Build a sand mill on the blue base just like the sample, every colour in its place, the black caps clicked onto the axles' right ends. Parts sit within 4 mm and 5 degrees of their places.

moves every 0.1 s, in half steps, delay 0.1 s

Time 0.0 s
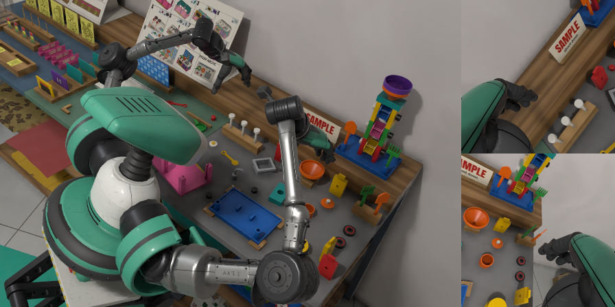C543 R563687454501600500587499549096t515488623i521606624m504606625r487607622l472604602e545682368 L522702547500600500412500452096t515512623i521394624m504394625r487393622l472396602e433698564

hold
R497492499e505502504 L499492498
R495474496e512498512 L496474498e514500501
R493454497501500497500e511486514 L495454496501500497500e522494498
R493444497e508474516 L493444497e525486494
R496442498e503468517 L496442498e525476492
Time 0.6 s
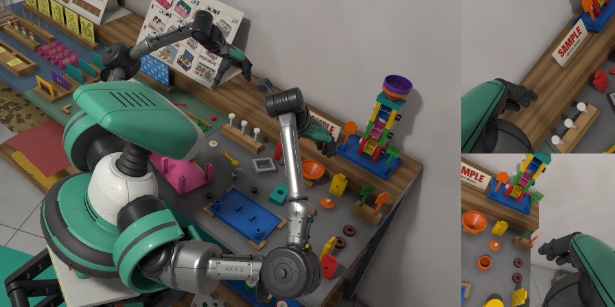C543 R562680454502600500587498549096t515488623i521606624m504606625r487607622l472604602e547681370 L521695546501600500412501452096t515512623i521394624m504394625r487393622l472396602e436697564

R500450500e500468512 L500450500e520474490
R504460502e498468508 L503460501501500502500e514474489
R504464502e496468505 L504464502e514476489
R504470502499500503500e496474505 L503472501499500503500e516484488
R504486502e500486504 L503488501e514498489
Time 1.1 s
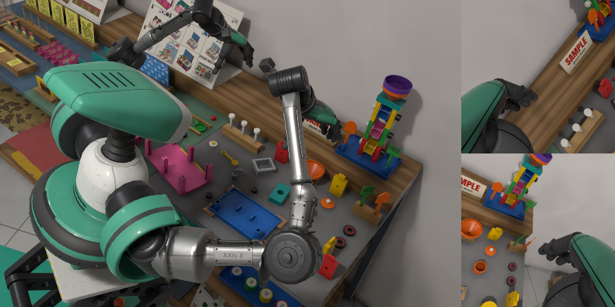C543 R562668454502600500587498549096t515488623i521606624m504606625r487607622l472604602e546672374 L521683546501600500412501452096t515512623i521394624m504394625r487393622l472396602e440691561

R505500501e502498503 L504500502e510506494
hold
R503504501
hold
L499496498
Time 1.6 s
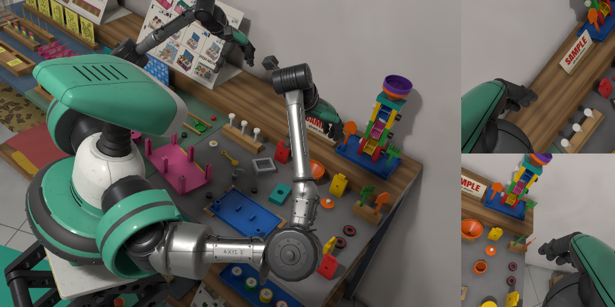C543 R563668454501600500587500549096t515488623i521606624m504606625r487607622l472604602e547671374 L522683547500600500412500452096t515512623i521394624m504394625r487393622l472396602e442691560

hold
R495500503504498502500
R492504514507496508500
R488510523513496513500
R480510533518494517500e503512498
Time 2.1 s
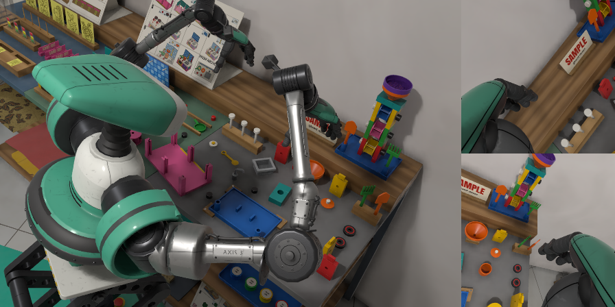C543 R561668456497600503587501550096t515488623i521606624m504606625r487607622l472604602e547671374 L522683547500600500412500452096t515512623i521394624m504394625r487393622l472396602e443691560

R472512538523492523500e501514490
R464510545530490531500e501514490
R458510551534492538500e503520489
R451500555540492546500e504526491
R444490555543494556500e505530492
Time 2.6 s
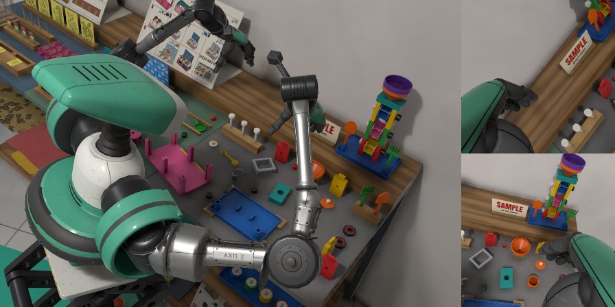C543 R552671469471592526581509557096t515488623i521606624m504606625r487607622l472604602e547675373 L522683547500600500412500452096t515512623i521394624m504394625r487393622l472396602e442691560

R440476552546496565500e504532491
R443460549547498574500e503532489
R449444543549502585500e501532486
R464428533550504594500e501538486
R483414522549508604500e499542482
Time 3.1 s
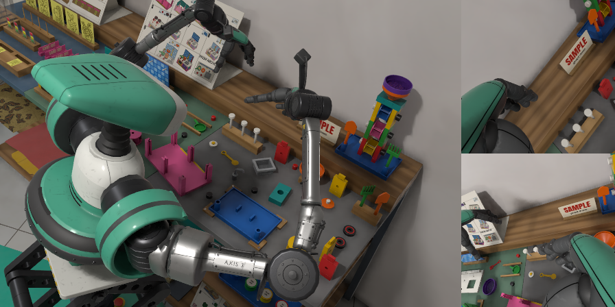C543 R536660482426541553567532567096t515488623i521606624m504606625r487607622l472604602e548683371 L522683547500600500412500452096t515512623i521394624m504394625r487393622l472396602e442691560

R512404512547510612500e497540479
R544402499545512620500e495540480
R579410487542514627500e494542478
R614426476538516633500e491540477
R645456466537518639500e490540476
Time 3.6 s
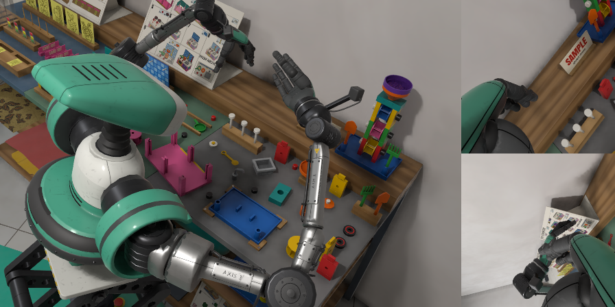C543 R546633483443442558527554580096t515488623i521606624m504606625r487607622l472604602e548692366 L522683547500600500412500452096t515512623i521394624m504394625r487393622l472396602e442691560

R670488456536518642500e488538477
R678524446535516647500
R668544434538510652500
R635552426545500653500
R587540424555488649500
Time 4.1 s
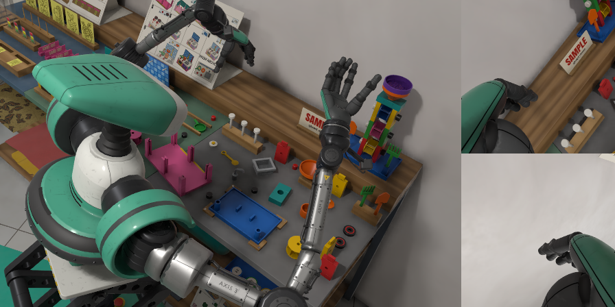C543 R592633470552422534478526594096t515488623i521606624m504606625r487607622l472604602e545701361 L522683547500600500412500452096t515512623i521394624m504394625r487393622l472396602e442691560

R543530432562480642500
R519542442562480638500
R516576453552488632500
R522614463535502624500e491522494
R525642468517514609500e494526501
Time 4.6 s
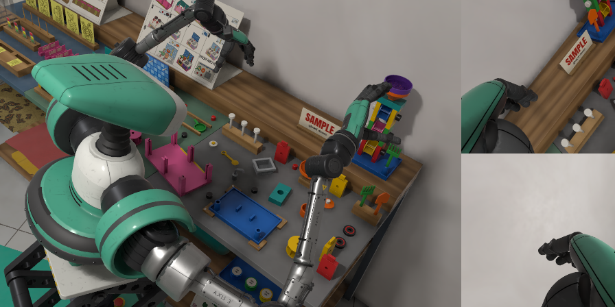C543 R604651454596511527483447583096t515488623i521606624m504606625r487607622l472604602e541705355 L522683547500600500412500452096t515512623i521394624m504394625r487393622l472396602e442691560

R517656471502518597500e495524503
R505654469494520587500e495518499
R491642466492522580500e496516500
R480628463489522570500e496514500
R474614464484518563500e497514502
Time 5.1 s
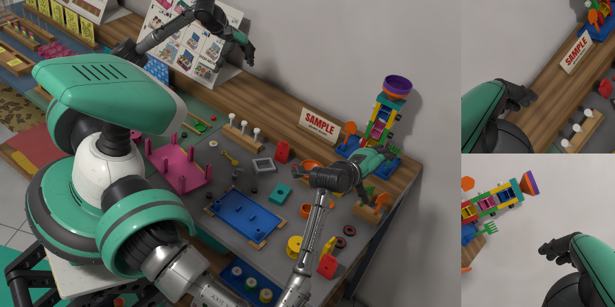C543 R604696445557581511544459580096t515488623i521606624m504606625r487607622l472604602e539712355 L522683547500600500412500452096t515512623i521394624m504394625r487393622l472396602e442691560

R472600465484516554500e498514504
R471586468484514547500
R472574470483512538500
R476558472484510531500
R480544479487508524500
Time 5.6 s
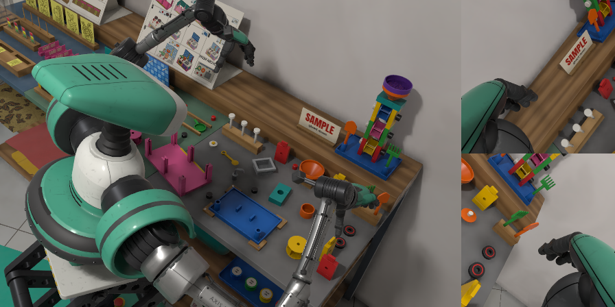C543 R597717437524597495562489577096t515488623i521606624m504606625r487607622l472604602e538714354 L522683547500600500412500452096t515512623i521394624m504394625r487393622l472396602e442691560

R486530485491506517500e500508504
R492516491494502509500
hold
R500498500500500500500
R498500501
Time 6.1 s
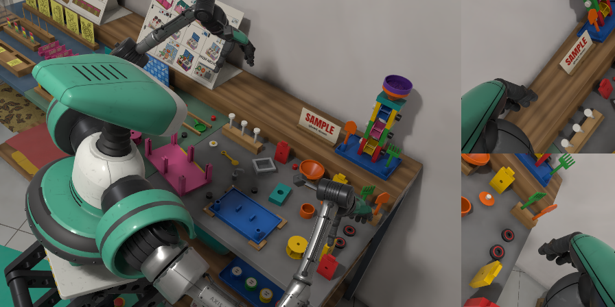C543 R594722433513598488565500576096t515488623i521606624m504606625r487607622l472604602e538715355 L522683547500600500412500452096t515512623i521394624m504394625r487393622l472396602e442691560

hold
hold
Lr500502500
Li501500500m501500500r500520501l501508504
Li502500500r501552487l503537506
Li502500500m502500500r502561457l507560486
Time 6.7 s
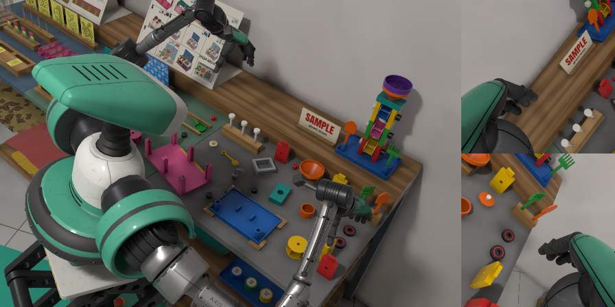C543 R594723434513598489566500575096t515488623i521606624m504606625r487607622l472604602e538715355 L522683547500600500412500452096t515512623i522395624m505394625r488408623l473402606e442691560

Lr502539448l506551460
Lr501511464l507523456
Lr501501489l501503473
Lr500500498l500500490
L502502499t500498501i500506501m500503500r500500497l500500496
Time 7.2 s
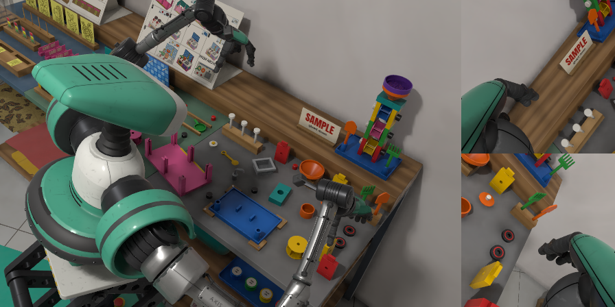C543 R594723434513598489566500575096t515488623i521606624m504606625r487607622l472604602e538715355 L522683547500600500412500452096t515512623i523394624m506394625r490460570l479461562e442691560

L517518497500496500500t500492501i500511501m500508500e500496500
L536538494500492500500t500489501i501514500m500512500e506498499
L556556492500486500500t500487501i501512500m500512500
L567568487500482500500t500488500i500512500m500512500
L575574485500480500500t500488500i500513500m500512500
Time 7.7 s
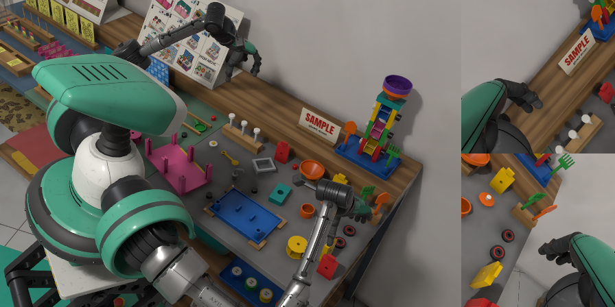C543 R594723434513598489566500575096t515488623i521606624m504606625r487607622l472604602e538715355 L532693545499600499417499444070t515497625i524414625m506410625r490460567l479461560e447692558

L576572487502480499500t500489500i500512500m500512500
L576572487502480499500t500489500i500512500m500512500
L575572485502480499500t500490500i500505500m500512500
L573574486502478499500t500490500i500505500m500507500
L572576487502478499500t500492500i500503500m500505500e551518469
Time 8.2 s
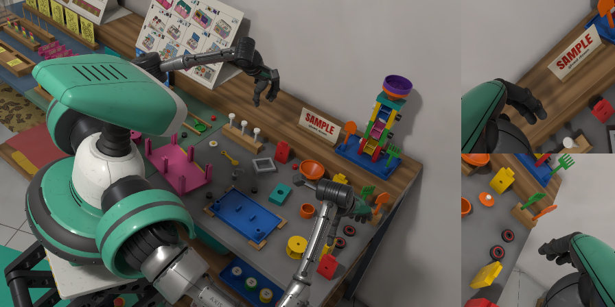C543 R594722434513598489566500575096t515488623i521606624m504606625r487607622l472604602e538715355 L550710542499600499427499432038t515481625i524429625m506428625r490460567l479461560e458697554

L568580489502480499500t500497500m500503500e548518467
L564582490502480499500t500498500i500502500
L558584491501482497500t500491498i499505499m500505499r500499498l500499498
L550584491501484497500t500499500i499500500m500501500r500500499l500499500
L538572493502486499500i500498500m500499500l500500501
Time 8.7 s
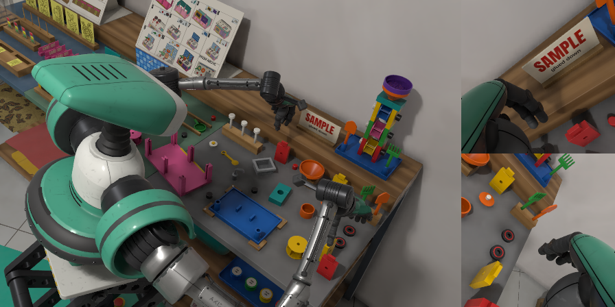C543 R594723434513598489566500575096t515488623i521606624m504606625r487607622l472604602e538715355 L566731539499600499440499420023t515471624i523434625m506433625r490460565l479461558e471703544

L523554495502490499500r500500501
L511530498
hold
hold
hold
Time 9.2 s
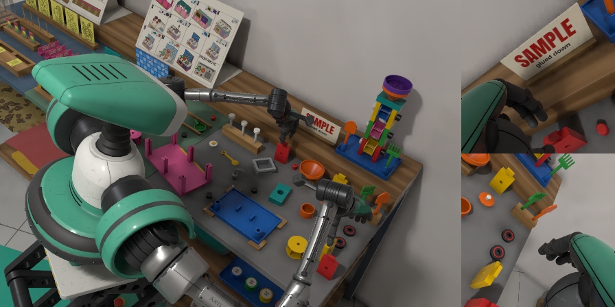C543 R594723434513598489566500575096t515488623i521606624m504606625r487607622l472604602e538715355 L571741538500600500445500416029t515475625i523431625m506431625r490460566l478461560e476707540

L499518498
L501534497500498500500
L501544497
L501542497e496512500
L499536498
